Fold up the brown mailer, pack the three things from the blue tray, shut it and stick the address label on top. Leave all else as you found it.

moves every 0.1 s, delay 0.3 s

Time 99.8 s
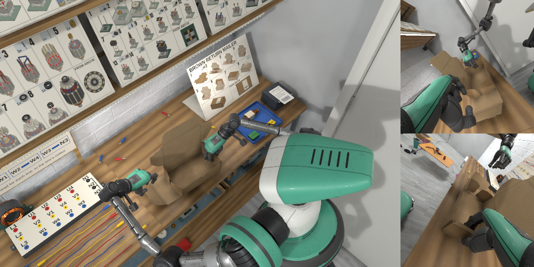C552 R522842479500600503417501444004t513536625i524554624m507556623r490544556l478541551e621802478 L454820427521595523436531430016t517475606i517432608m506456574r490460566l478461559e481804345

Rt500501500i500499500m500499500
R501503500t500499500i500501500m500501500
Rt500499500i500502500m500502500
Rt500498500i500502500m500502500
Rt500498500i500503500m500503500 L500500500
Rt501491499i500509500m500509501r500498503l500499501
Rr500498504l501498505
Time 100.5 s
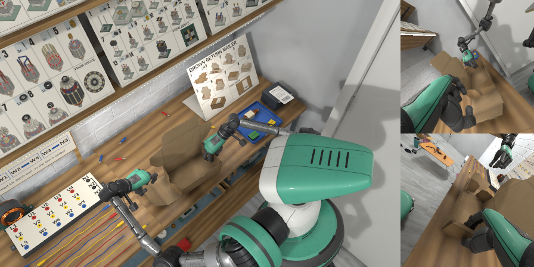C552 R522843479500600503417501444008t513534625i524556624m506558623r490544556l478541551e621802478 L454820427521595523436531430016t517475606i517432608m506456574r490460566l478461559e481804345

Rt502495500i500507501m500506502r500497509l500499504
Rt501499500i500504501m500502501l501499503
R502502501499500500500r500497509l500500502
R502499502497500501500r500499509
R502497502495501502500r500500509l500500502
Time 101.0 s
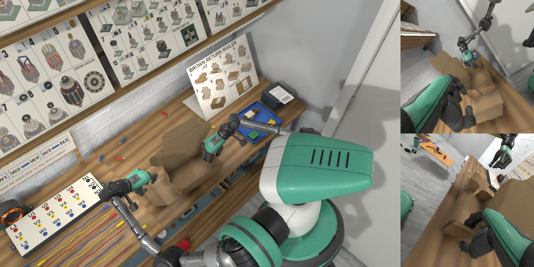C552 R522842479499600503417501444025t514526625i524566625m506567625r490541560l478540555e621802478 L454820427521595523436531430016t517475606i517432608m506456574r490460566l478461559e481804345

R502496502495501503500r500502507
R503496503495501504500r500502505l500500502
R504497503496501505500r500501504
R505501504496501505500r500500499
R504507503497500504500r500499494l501499501
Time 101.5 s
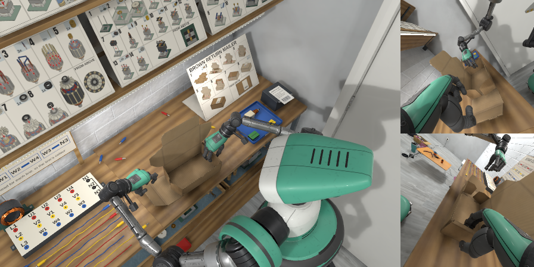C552 R522840480495600498416495445025t515526625i524567625m506567625r490540571l478540557e623802478 L454820428521595523436531430016t517475606i517432608m506456574r490460566l478461559e481804345

R503510502498500503500r500500493
R501509500r500500498
R502510500r500500498
R502512500r500500498
R502513500e500500500
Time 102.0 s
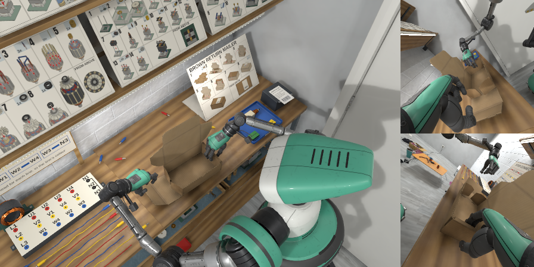C552 R523841481487599493417486447026t515526625i524567625m506567625r490540567l479539559e626803476 L454820427521595523436531430016t517475606i517432608m506456574r490460566l478461559e481804345

Rr500499499
hold
hold
hold
Rt500505500i500496500m500497500r500499502 L503502504498492500500t499504500i499496500
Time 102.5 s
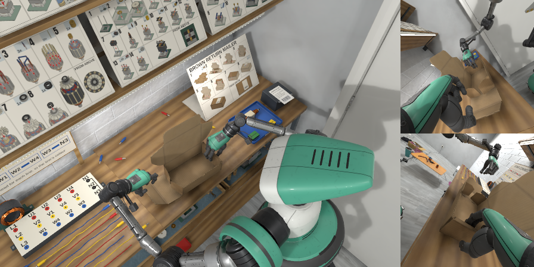C552 R523842481486599494417485446026t515526625i524567625m506567625r490541564l479539559e627803476 L454820427521595523436531430016t517475606i517432608m506456574r490460566l478461559e481804345

Rt500506500i500495500m500495500 L506503507497484500500t498509501i499491500
Ri500495500 L507504508496480500500t497514508i498486507
Rt500505500i500495500m500495500 L507503508496480500500t498513510i498487510
R503512500t500505500i500495500m500495500 L507504508496480501500t499508508
Rt500505500i500495500m499500500 L508504509496480501500i500497504
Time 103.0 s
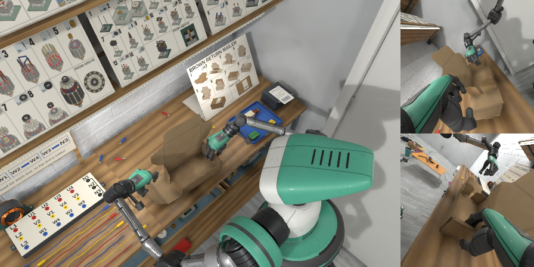C552 R523842481486599494417485446016t515531625i524563625m506563625r490541565l479539559e627803476 L456821429517596523449528419028t515483608i516423610m506456574r490460566l478461559e483807341

Rt500505500i499499500m500501500 L508504509497480500500t500502502
Rt500505500 L508504509497480500500t501501501
Rt500505500 L507504508496480500500
Rt500505500 L507504509496480500500
Rt502514494i499490497m499492497r500499500l500501499 L507505509496480500500
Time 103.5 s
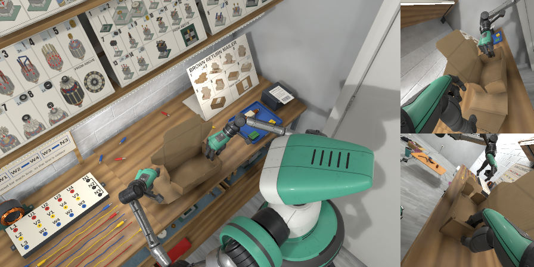C552 R523842481486599494417485446009t515537625i524560626m506563626r490541565l479539559e627803476 L459822432510597521477523405041t514491617i515415618m506456574r490460566l478461559e487811336

Rt504528485i497483493m499485493r500500498l500501498 L508505509496480500500
Rt506538476i496477490m499480490r500500497l501500497 L507505508496480500500
Rm499481490r500500497l501501497 L507504509496480501500
Rr500501498 L507504509496480501500
Rr500501498l500500498 L508504509496480500500
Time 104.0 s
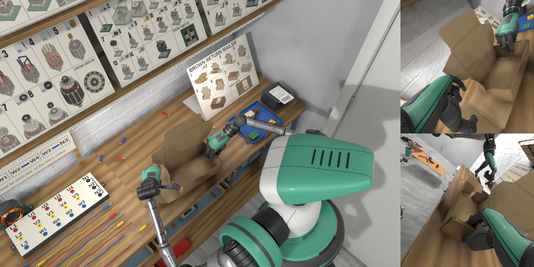C552 R523842481486599494417485446004t515541624i523559625m506561625r490541563l479539558e627803476 L463824436503599517511516402041t515492617i515415618m506456574r490460566l478461559e491815334

Rr500501498l500500498 L507504508496480500500e510509516
L507504508496480500500
Rr500500498l500501498 L507504509496480500500
L507504509496482501500
R502511498 L504503506497488501500
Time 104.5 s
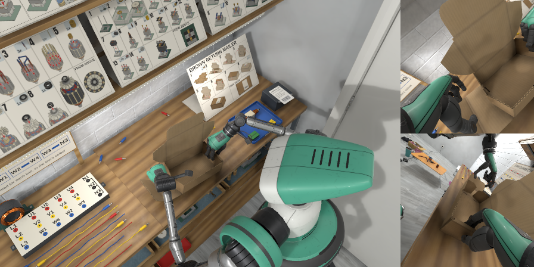C552 R523842481486599494417485446003t515540624i524557625m507560624r490544559l479540554e627803476 L466826439498599510544510411041t515492617i515415618m506456574r490460566l478461559e495818339

Rr500500498l500501498
hold
hold
hold
hold
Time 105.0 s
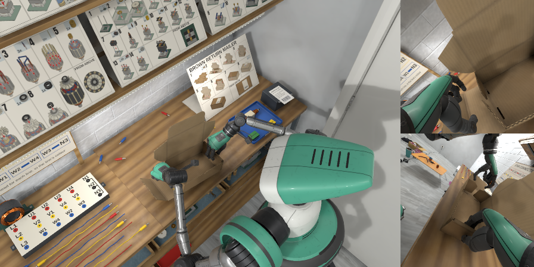C552 R523842481487599493417485447003t515540624i524557625m507559624r490545558l478541552e627803476 L469827442496600506562507422041t515492617i515415618m506456574r490460566l478461559e498820346

L499501501
hold
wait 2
R500509498501501497500
R499507497503501495500
R498506497504500494500
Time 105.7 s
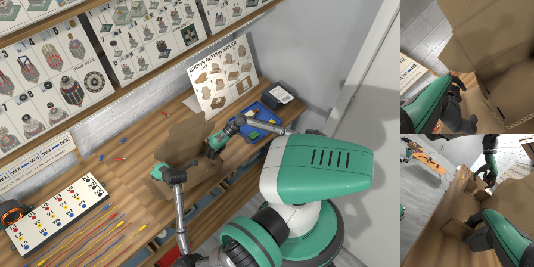C552 R523842481487599493417485447003t515540624i524557625m507559624r490545557l478541551e627803476 L469827442495600505562507422041t515492617i515415618m506456574r490460566l478461559e498820346

R497504498504499494500
R498503498504500495500
R498501499504500495500
Rr500499499
R499501500
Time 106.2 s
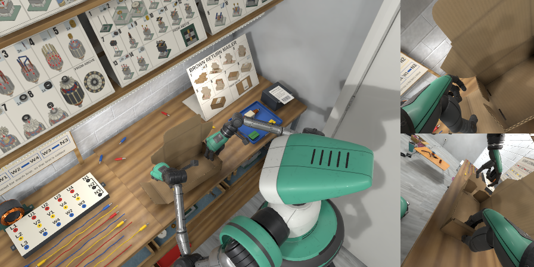C552 R522842481494600499416494446003t515540624i524557625m507559624r490545557l478541551e624802477 L468828442496600505562507422041t515492617i515415618m506456574r490460566l478461559e498820346

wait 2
Rt504530485i497485494m498487494
Rt501511496i499495498m499495498
R500501500t500499500i500501500m501500500
Rt500499500m501501500
Rt500499500i500502500m501502500
Rt500499500i500502500m500502500
Rt500493500i500506500m500506500r500499502l500499501
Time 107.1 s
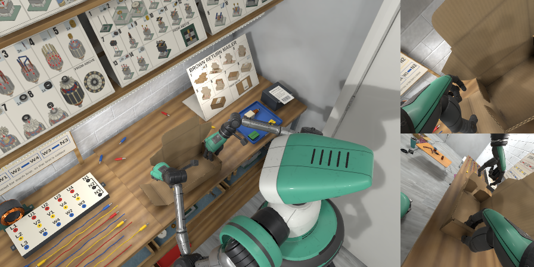C552 R522842480497600502416499446005t515539624i524558625m507560624r490544556l478541551e623801478 L468827442496600505562507422041t515492617i515415618m506456574r490460566l478461559e498820346

Rt500485499i500511500m499512500r500500504l501497503
Rt500481500i500515500m499516501r500498506l500498505
Rt500484500i499513500m499514501r500497509
Rm500507500r500497508l500500503
Rm500501500r500498508l500501503
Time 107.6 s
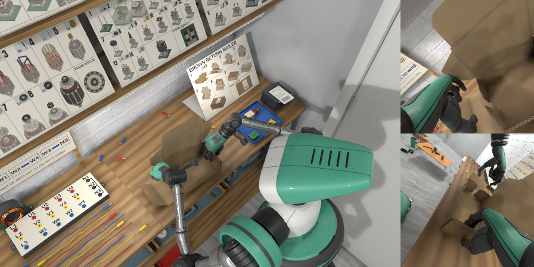C552 R522842481497600502416499446019t515531624i524565625m507567624r490543558l478540552e623801478 L468828442496600505562507422041t515492617i515415618m506456574r490460566l478461559e498820346

Ri500501500m500498500r499500507
Rl501500502
hold
Rr500501504l501500501
R500503499l500500501
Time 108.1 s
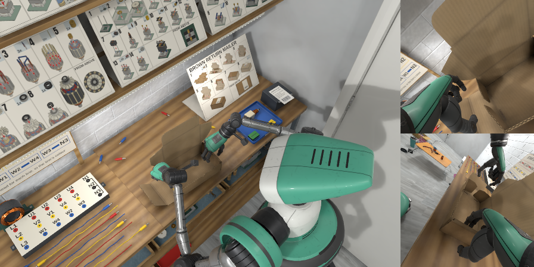C552 R522841481496600503416498446047t515516624i523578625m507579625r490539567l478540558e623801478 L469827442495600505562507422041t515492617i515415618m506456574r490460566l478461559e498820346

R500502499
Rr500501502
hold
R499498499r501501501
R499482499r501501501
R498464498r500501500
R490461490499500499500r500501497
R480471479r499500496
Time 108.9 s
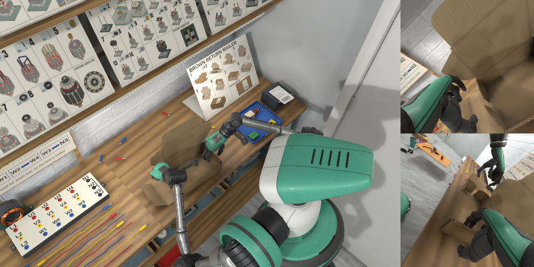C552 R522841480497600502416499446047t515515624i524578625m507578625r490540570l479539559e623801478 L468828442496600505562507422041t515492617i515415618m506456574r490460566l478461559e498820346

R470486470499500498500r500500498
R467498468499500498500r500500499
R474517474
R484533483499500500500
R493545493
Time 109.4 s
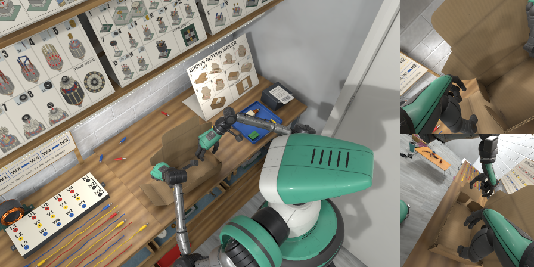C552 R513827472499600501416500446047t515515624i524578625m507578625r490540567l479539559e614799480 L468828442495600505562507422041t515492617i515415618m506456574r490460566l478461559e498820346

R498546498
R500534500
R500518499 L500500500
R500508499
R501507500
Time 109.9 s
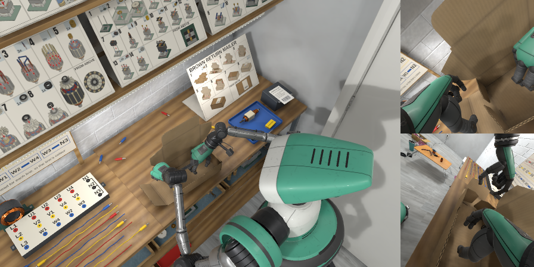C552 R508845466500600500416500446047t515515624i524578625m507578625r490540567l479539559e608804475 L468828442496600505562507422041t515492617i515415618m506456574r490460566l478461559e498820346

R501508500
R500507501
R500505500
Rt500501500
hold
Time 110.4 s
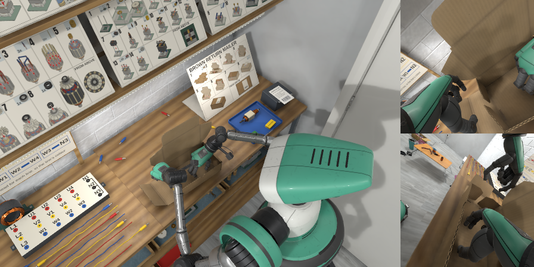C552 R507850466499600500416499446047t515515624i524578625m507578625r490540567l479539559e609806473 L468828442496600505562507422041t515492617i515415618m506456574r490460566l478461559e498820346

hold
R501505500t500502501 L500511500
R501506499 L500521499
R502507499500501500500 L500528499
R502508499t500502500 L502526501
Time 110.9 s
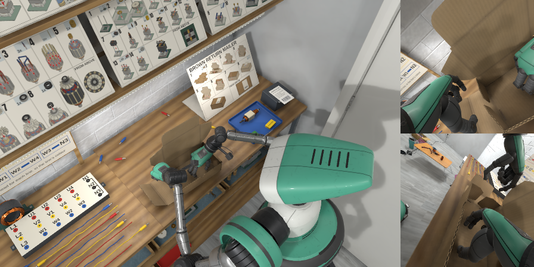C552 R507850466500600501416500446048t515515624i524578625m507578625r490540567l479539559e608806473 L468828442495600506562507422041t515492617i515415618m506456574r490460566l478461559e498820346

R502508499t501503500 L509519507
L516509513
L520502517
Rt502503500 L520501516
L519500515
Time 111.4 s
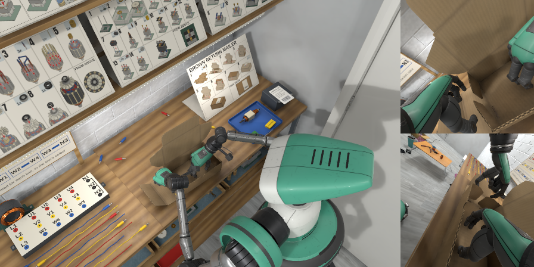C552 R508850465500600502415501447047t514515624i523577625m507578625r490540567l479539559e608806473 L471839443496600505562507422041t515492617i515415618m506456574r490460566l478461559e501823343

Rt503503500 L518500514
L512500510
Rt503504500 Lt502501500
Lt502502500
Rt503504500 L500500501i500499500
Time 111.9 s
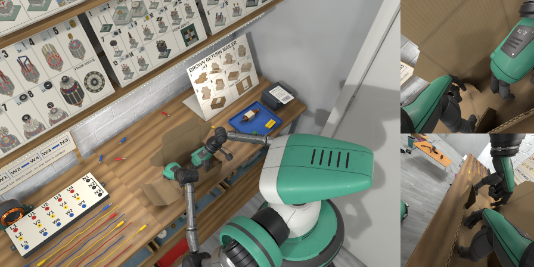C552 R508850465500600502415501447047t514515624i524578625m507578625r490540567l479539559e608806473 L481839451496600506562507422040t514491617i515415618m506456574r490460566l478461559e505824350

Rt504504500
L501500501t502506505i501494507
L502500502t500512507i501490508
L504500503t502518505i502485504
L504500504t502518500i502489500
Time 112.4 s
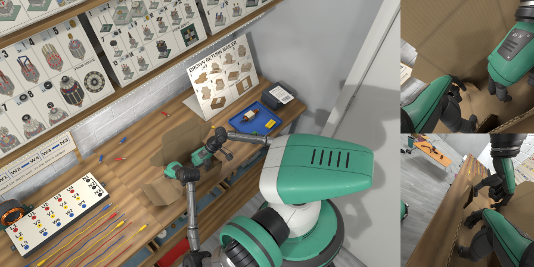C552 R508850465500600502415501447047t514515624i524578625m507578625r490540567l479539559e609806473 L481839451496600506562507422041t515491617i515414619m506456574r490460566l478461559e505824350

Rt505505500 L504500504t504512498i502490497
L503500504t505509497i501494498
L504500504t503507498i500497499
L505500503t502506498i500500501
L505500503t503505499i500502501
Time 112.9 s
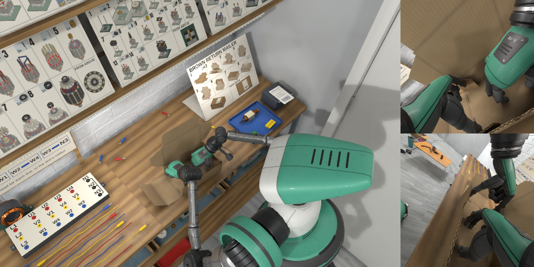C552 R508850465500600502415501447047t514515624i524578625m507578625r490540567l479539559e609806473 L483839453495600505562507422067t516509623i517397624m506456574r490460566l478461559e506824352

L505500503t502504499i500504501
Rt505505500 L504500503t503503499
hold
hold
L500501500t502503499i500501500
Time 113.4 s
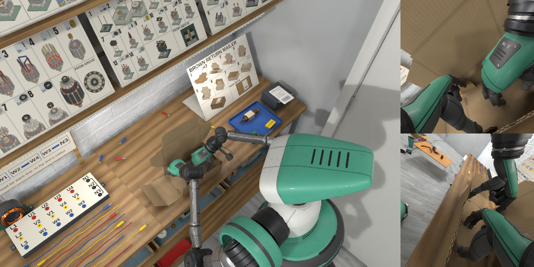C552 R508850465500600502415501447047t515515624i524578625m507578625r490540567l479539559e609806473 L484839454495600506562507422066t516509623i516401625m506456574r490460566l478461559e506824353

Lt501503499
Li499501500
hold
Rt505506500 Lt501502499i500501501
Ri500499500 Li500501501
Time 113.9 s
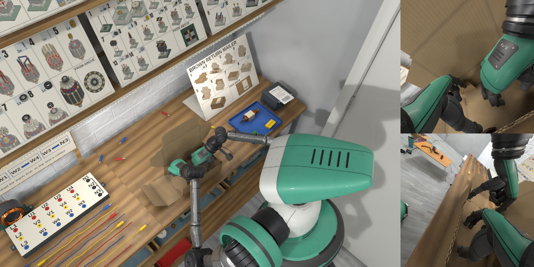C552 R508850465500600502416501447047t515516624i524578625m507578625r490540567l479539559e609806473 L485839454495600506562507422064t516509623i516403626m506456574r490460566l478461559e506824353

Lt501500499
Lt500499500
Rt506506500 Lt499499500i500499499
Lt502501500i500498499
Lt499500501i500496499
